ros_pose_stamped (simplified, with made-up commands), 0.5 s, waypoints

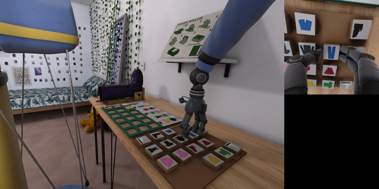R 540 -475 773, 1 0 -100, 99 -15 1, 51, tips 0 -37 176, 15 35 178, -15 36 178. Camera -17 -719 1083, 66 71 -23, 74 -68 4
pose: {position: {x: 0.5403, y: -0.4753, z: 0.7730}, orientation: {x: 0.758, y: 0.653, z: 0.003, w: 0.003}}
gripper: {position: 0.0509}
thumb: {thumb_x: 0.0000, thumb_y: -0.0375, thumb_z: 0.1761}
index: {index_x: 0.0152, index_y: 0.0355, index_z: 0.1779}
middle: {middle_x: -0.0152, middle_y: 0.0363, middle_z: 0.1778}

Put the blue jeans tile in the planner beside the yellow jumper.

pose: {position: {x: 0.5406, y: -0.4755, z: 0.7724}, orientation: {x: 0.758, y: 0.652, z: 0.002, w: 0.002}}
gripper: {position: 0.0299}
thumb: {thumb_x: 0.0000, thumb_y: -0.0171, thumb_z: 0.1704}
index: {index_x: 0.0152, index_y: 0.0195, index_z: 0.1742}
middle: {middle_x: -0.0152, middle_y: 0.0196, middle_z: 0.1741}
